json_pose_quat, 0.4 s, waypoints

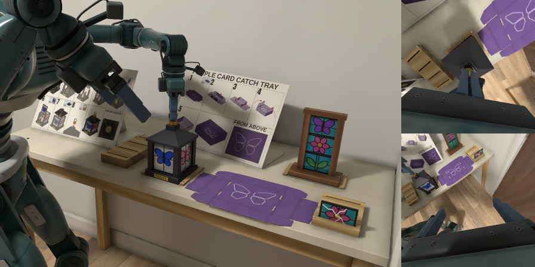R 318 -373 1166, 56 31 -77, 48 -87 -1, 110. L 448 100 994, 0 0 -100, 7 -100 0, 4. Base. Camera 337 -1016 1352, 16 92 -35, 99 -16 5
{"right": {"position": [0.318, -0.373, 1.166], "rotation": [0.089, -0.911, -0.234, -0.328], "gripper": 0.110}, "left": {"position": [0.448, 0.100, 0.994], "rotation": [0.002, -0.999, -0.035, -0.002], "gripper": 0.004}, "base": [0.000, 0.000, 0.000]}

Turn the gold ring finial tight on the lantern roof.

{"left": {"position": [0.448, 0.101, 0.994], "rotation": [0.002, -0.919, 0.393, 0.004], "gripper": 0.000}}
